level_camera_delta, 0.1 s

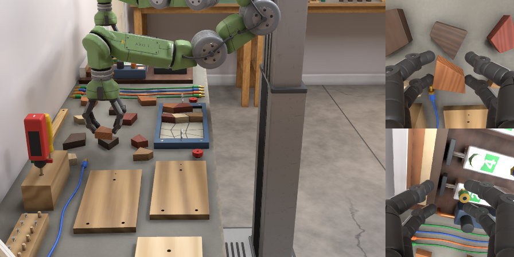R -364 550 2153, 0 100 0, 96 0 26, 38, tips 19 -27 147, 18 27 146, -18 27 146, -18 -27 146. L -260 604 1410, 0 100 -1, 100 0 -4, 39, tips 19 27 147, 18 -27 147, -18 -30 147, -18 29 148. Base. Camera 679, 0 40 92, 100 0 0

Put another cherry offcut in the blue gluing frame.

R500500500500500500501t500500500i500500500m500500500r500500500 L521500546501495499501t500500500i500500500m500506499r500494498 B500500500
